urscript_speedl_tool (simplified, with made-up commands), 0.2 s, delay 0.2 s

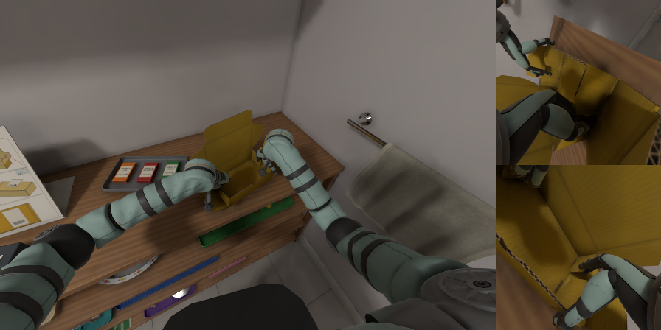R 84 509 462, 32 94 8, -55 12 82, 81, tips 13 -6 102, 19 91 103, 3 91 104. L -105 530 380, -39 89 25, -76 -16 -63, 0, tips 13 -31 104, 18 -41 105, 5 -41 103. Base. Head -13 43. Camera 1419, 1 74 68, 100 -2 0

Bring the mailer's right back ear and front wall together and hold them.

right: speedl(in_tool([0.039, -0.047, -0.006, 0.10, 0.01, 0.22]), a=5)
right: rq_move(27)
right: set_thumb([0.000, 0.006, 0.001])
right: set_index([0.000, 0.000, 0.000])
right: set_middle([0.000, 0.000, 0.000])
left: speedl(in_tool([-0.005, 0.027, 0.011, 0.10, -0.03, 0.20]), a=5)
left: rq_move(255)
left: set_thumb([0.000, 0.000, 0.000])
left: set_index([0.000, 0.000, 0.000])
left: set_middle([0.000, 0.000, 0.000])
set_base([0.000, 0.000, 0.00])
set_head([0.00, 0.00])
